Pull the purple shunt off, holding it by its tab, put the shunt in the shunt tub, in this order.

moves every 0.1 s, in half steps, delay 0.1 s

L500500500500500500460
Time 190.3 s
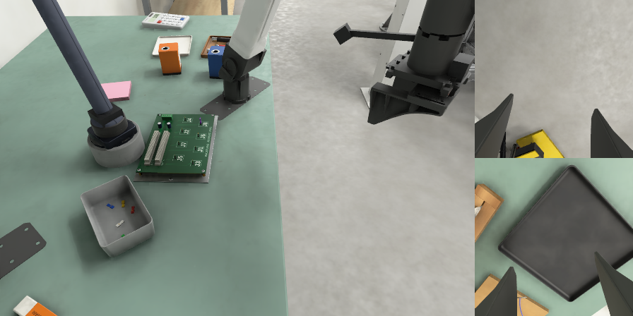C544 R465586249498600502564500577075 L560587363498600501564500577075

L484502505500506500460
L460502511500516500460
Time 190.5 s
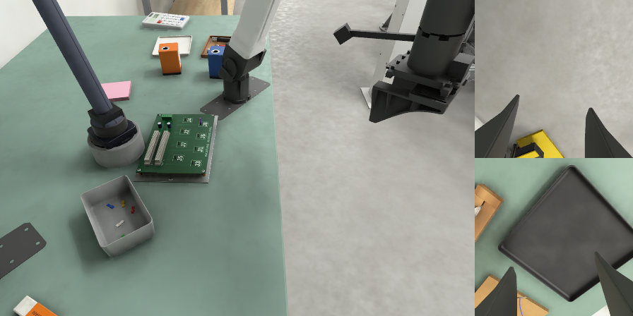C544 R465586249498600502564500577075 L560587363498600501565500576043

L425504519500526500475
L393502522499534498500
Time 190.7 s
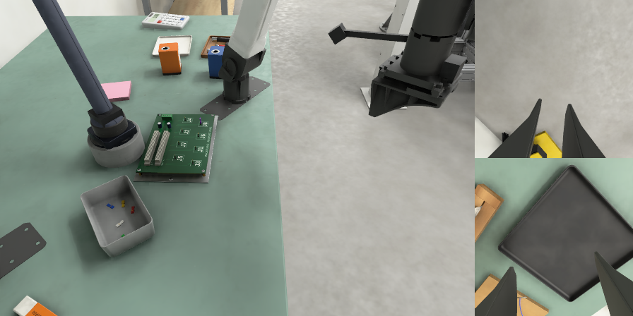C544 R465586249498600502564500577075 L555587364498600501570500572018

L375504527499538498500
L368502531499538498500
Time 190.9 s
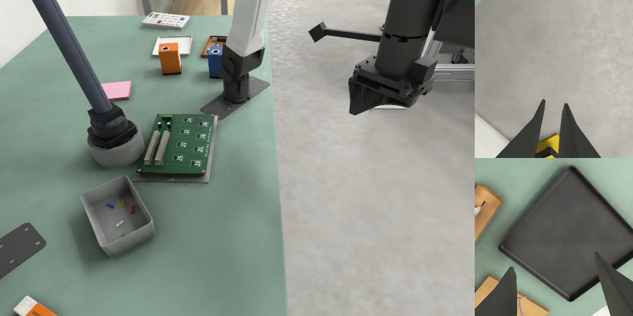C544 R465586249498600502564500577075 L544588366499600501577500564018

L369504536500538500500
L367506537502538499500
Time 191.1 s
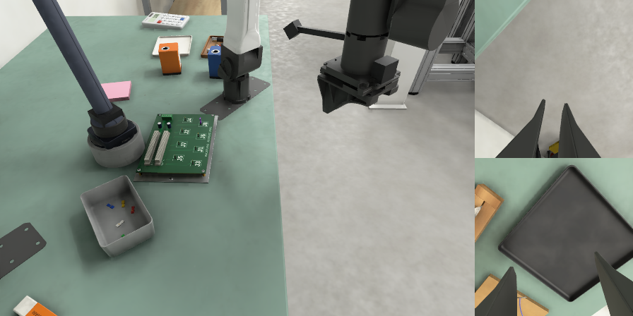C544 R465586249498600502564500577075 L533588368499600500584501554018

L367508541502538499500
L369510543502536499500
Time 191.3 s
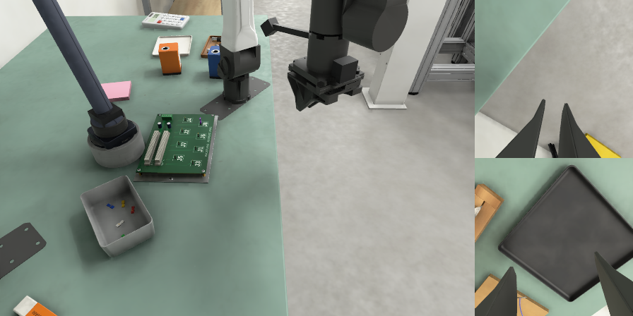C544 R465586249498600502564500577075 L522589371499600500590501544018

L372510548502536499500
L375512549502536499500
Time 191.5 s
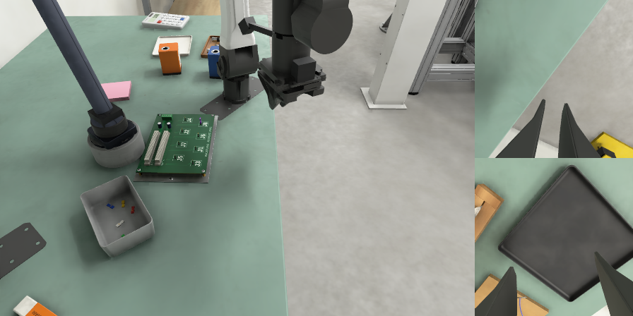C544 R465586249498600502564500577075 L511589375499600500594501534018

L375516549502536499500
L373520547503536498500
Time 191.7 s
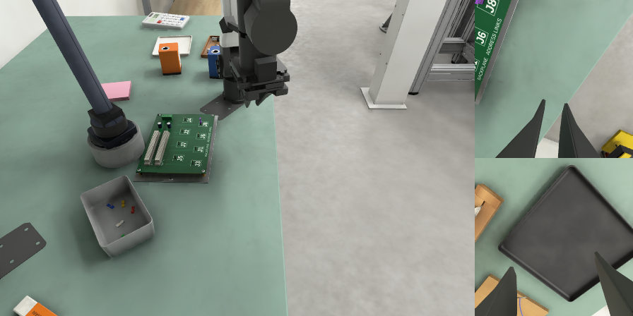C544 R465586249498600502564500577075 L500591378499600500597501523018

L383526543502536496500
L396530537501536497500
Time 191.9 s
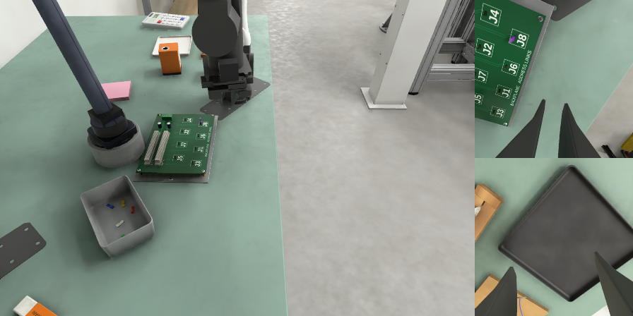C544 R465586249498600502564500577075 L490592382500600500599500512018

L422532530501530497500
L447532521501522497500
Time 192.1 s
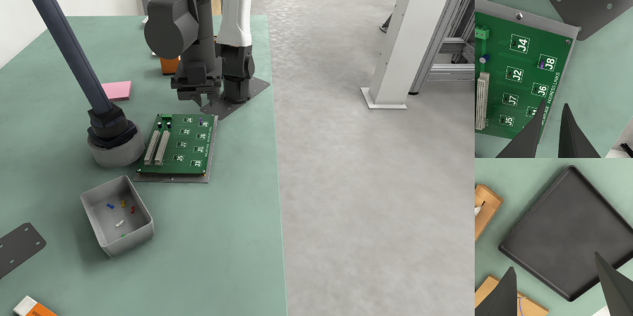C544 R465586249498600502564500576075 L482595384500600500600500502018

L473526513501514497500
hold
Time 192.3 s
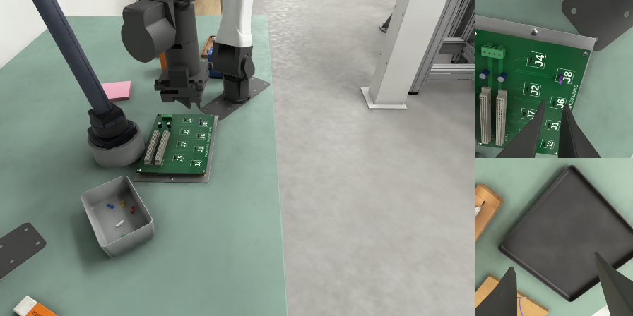C544 R465586249498600502564500577075 L479597386500600500600500497018

hold
hold
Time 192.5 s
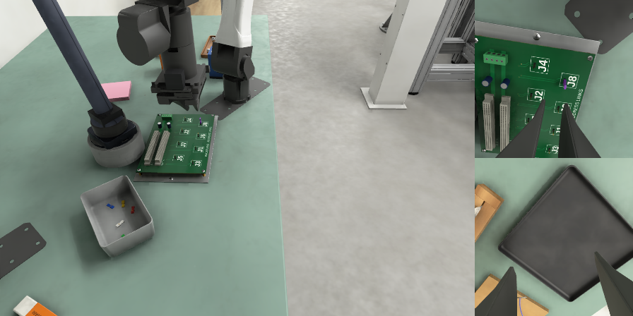C544 R465586249498600502564500577075 L479598386500600500600500495018

L506514506506496501500
L511524510508494502500
